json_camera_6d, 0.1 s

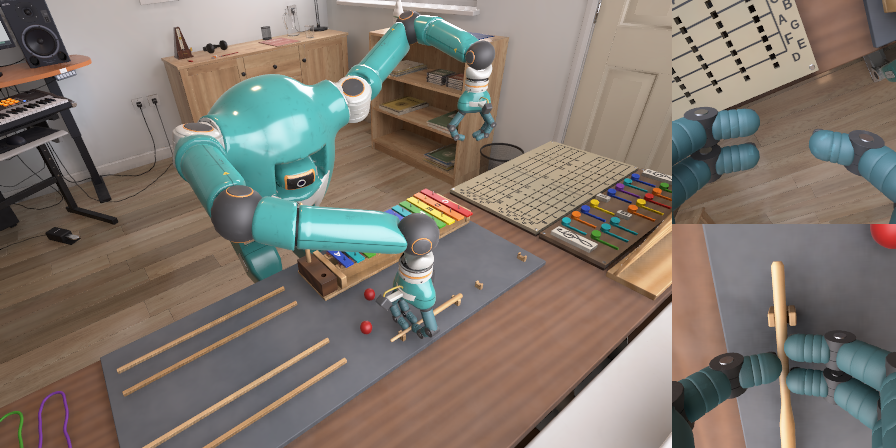R 153 210 801, 7 82 57, -57 -44 70, 2, tips 0 -10 129, 12 9 131, -12 9 131. L 392 -247 1170, 7 82 57, -99 14 -8, 28, tips 0 24 129, 12 -22 131, -12 -22 130. Base. Camera 662, -7 -82 -57
{"right": {"position": [0.153, 0.210, 0.801], "rotation": [-0.822, 0.370, -0.433, -0.565, -0.436, 0.701], "gripper": 0.002, "thumb": [0.000, -0.010, 0.129], "index": [0.012, 0.009, 0.131], "middle": [-0.012, 0.009, 0.131]}, "left": {"position": [0.392, -0.247, 1.170], "rotation": [0.147, 0.555, -0.819, -0.987, 0.138, -0.083], "gripper": 0.028, "thumb": [0.000, 0.024, 0.129], "index": [0.012, -0.022, 0.131], "middle": [-0.012, -0.022, 0.130]}, "base": [0.000, 0.000, 0.000]}

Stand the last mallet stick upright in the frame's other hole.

{"right": {"position": [0.151, 0.202, 0.798], "rotation": [-0.832, 0.362, -0.421, -0.551, -0.442, 0.708], "gripper": 0.000, "thumb": [0.000, -0.009, 0.128], "index": [0.012, 0.004, 0.129], "middle": [-0.012, 0.005, 0.129]}, "left": {"position": [0.392, -0.247, 1.170], "rotation": [0.147, 0.555, -0.819, -0.987, 0.138, -0.083], "gripper": 0.029, "thumb": [0.000, 0.023, 0.130], "index": [0.012, -0.021, 0.131], "middle": [-0.012, -0.022, 0.130]}, "base": [0.000, 0.000, 0.000]}
